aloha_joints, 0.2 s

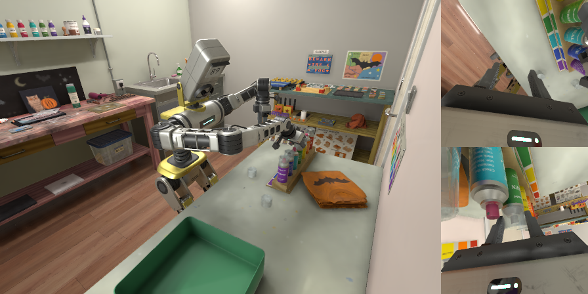R joints 95 -5 -94 72 -88 42 6, 471 239 138, 21 68 -70, -95 30 0, 43. L joints 121 69 -90 134 -62 102 112, 276 238 199, 1 0 -100, 69 -73 0, 61. Torso joints 317. Base. Camera 718 -777 632, -51 73 -45, 83 56 -4
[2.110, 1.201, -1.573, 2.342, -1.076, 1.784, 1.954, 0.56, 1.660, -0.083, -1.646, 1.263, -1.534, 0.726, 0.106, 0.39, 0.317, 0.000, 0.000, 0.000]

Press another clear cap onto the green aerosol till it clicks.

[2.107, 1.204, -1.574, 2.332, -1.079, 1.786, 1.942, 0.56, 1.629, -0.105, -1.666, 1.232, -1.543, 0.712, 0.093, 0.33, 0.316, 0.000, 0.000, 0.000]
